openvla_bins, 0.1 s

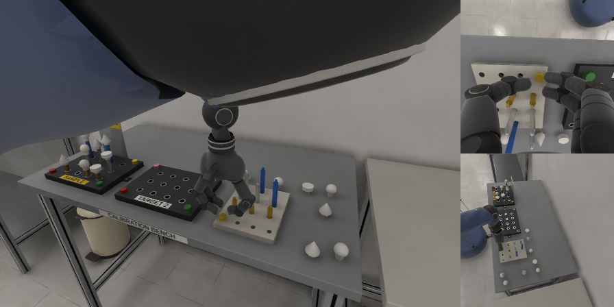R -16 147 635, 2 89 46, -91 -18 38, 19, tips 0 -22 159, 15 20 160, -15 20 161. Base. Camera 462, -2 -89 -45

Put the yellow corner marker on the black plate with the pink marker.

128 133 130 128 128 128 33 128 128 128 128 128 128 128 128 128 128 128 128
